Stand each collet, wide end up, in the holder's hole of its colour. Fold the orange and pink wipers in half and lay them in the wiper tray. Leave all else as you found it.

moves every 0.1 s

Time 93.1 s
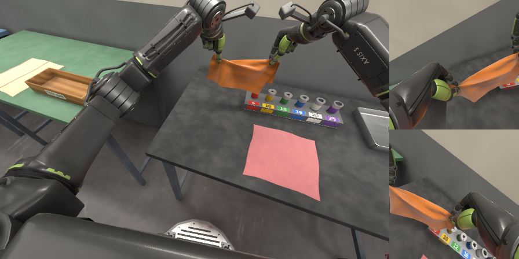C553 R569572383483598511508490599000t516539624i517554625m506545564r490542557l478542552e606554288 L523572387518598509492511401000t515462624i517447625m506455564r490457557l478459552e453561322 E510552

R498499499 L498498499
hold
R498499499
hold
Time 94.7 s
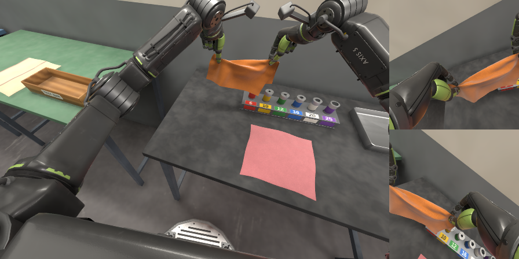C553 R569572383484598511508490599000t516539624i517554625m506545564r490542557l478542552e606554288 L523572387519598509492511401000t515462624i517447625m506455564r490457557l478459552e453561322 E510552

B505474496
B505469495
B506465494
B507460493
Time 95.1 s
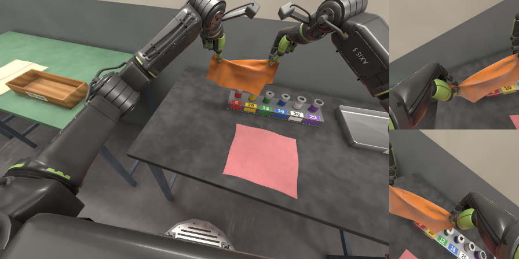C553 R569572383483598511508490599000t516539624i517554625m506545564r490542557l478542552e604554288 L523572387518598509492511401000t515462624i517447625m506455564r490457557l478459552e451561322 E510552

B508455493
B508452492
B508448491
B509445490
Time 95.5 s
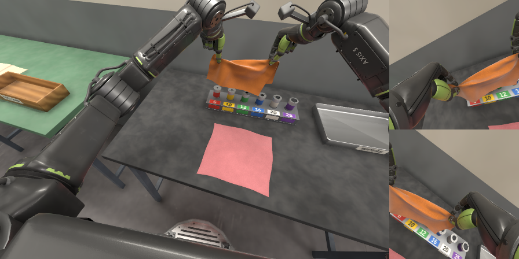C553 R569572383483598511508490599000t516539624i517554625m506545564r490542557l478542552e603554288 L523572387518598509492511401000t515462624i517447625m506455564r490457557l478459552e450561322 E510552

B510442490
B510440490
B510438490
B511437489
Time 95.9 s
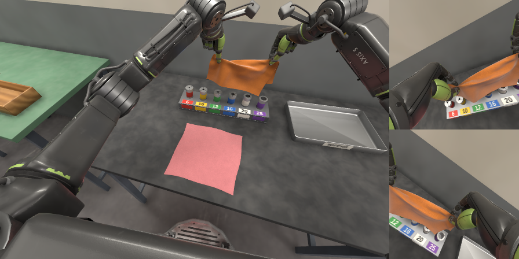C553 R569572383483598511508490599000t516539624i517554625m506545564r490542557l478542552e602554288 L523572387518598509492511401000t515462624i517447625m506455564r490457557l478459552e449561322 E510552

B511436489
B510436489
B510436489
B510437489
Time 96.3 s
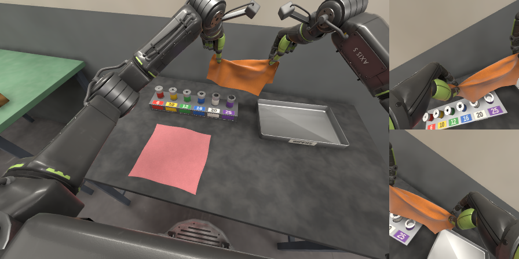C553 R569572383483598511508490599000t516539624i517554625m506545564r490542557l478542552e602554289 L523572387518598509492511401000t515462624i517447625m506455564r490457557l478459552e449561322 E510552

B510439490
B510441490
B510443490
B509446491
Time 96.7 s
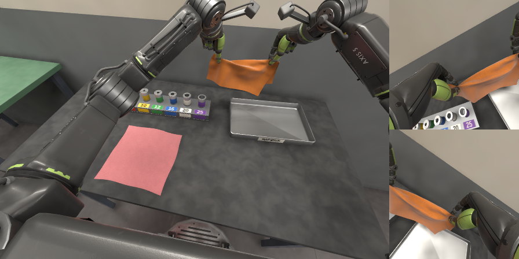C553 R569572383483598511508490599000t516539624i517554625m506545564r490542557l478542552e602554288 L523572387518598509492511401000t515462624i517447625m506455564r490457557l478459552e449561322 E510552

B508450492
B508454492
B507457493
B506462494
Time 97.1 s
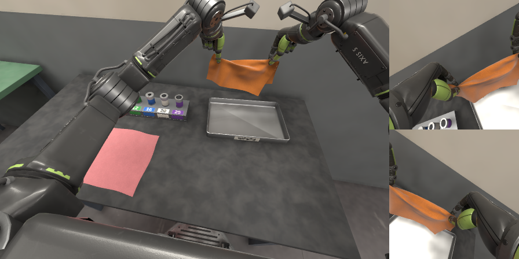C553 R568572383483598511508490599000t516539624i517554625m506545564r490542557l478542552e603554288 L523572387518598509492511401000t515462624i517447625m506455564r490457557l478459552e450561322 E510552

B506467494
B505472495
B504477496
B503483497
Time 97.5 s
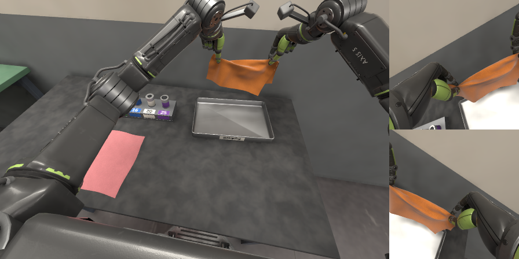C553 R568572383483598511508490599000t516539624i517554625m506545564r490542557l478542552e604554288 L523572387518598509492511401000t515462624i517447625m506455564r490457557l478459552e451561322 E510552

B502489498
B501494499
hold
hold
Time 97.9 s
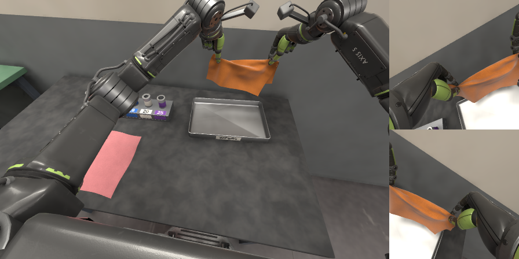C553 R568572383483598511508490599000t516539624i517554625m506545564r490542557l478542552e605554288 L523572387518598509492511401000t515462624i517447625m506455564r490457557l478459552e452561322 E510552

hold
hold
R500499499 L500499499
hold
